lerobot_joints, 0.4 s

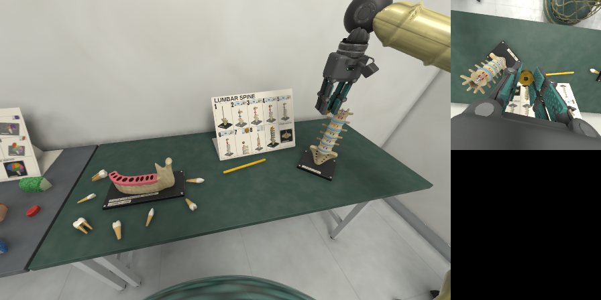R joints 131 66 76 110 -66 -106 -130, 602 -383 341, 0 1 -100, 8 100 1, 25. Torso joints 504. Base. Head -6 40. Camera 134 -9 582, 76 -8 -65, -10 -99 0
{"j1.pos": 130.6, "j2.pos": 66.4, "j3.pos": 76.3, "j4.pos": 110.2, "j5.pos": -66.1, "j6.pos": -106.4, "j7.pos": -130.0, "grip.pos": 22, "t1.pos": 504.1, "forward.pos": 0.0, "left.pos": 0.0, "turn_left.pos": 0.0, "pan.pos": -5.7, "tilt.pos": 40.2}

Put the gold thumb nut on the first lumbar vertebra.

{"j1.pos": 129.4, "j2.pos": 69.7, "j3.pos": 76.6, "j4.pos": 102.4, "j5.pos": -71.3, "j6.pos": -110.4, "j7.pos": -153.4, "grip.pos": 0, "t1.pos": 503.4, "forward.pos": 0.0, "left.pos": 0.0, "turn_left.pos": 0.0, "pan.pos": -5.7, "tilt.pos": 40.2}
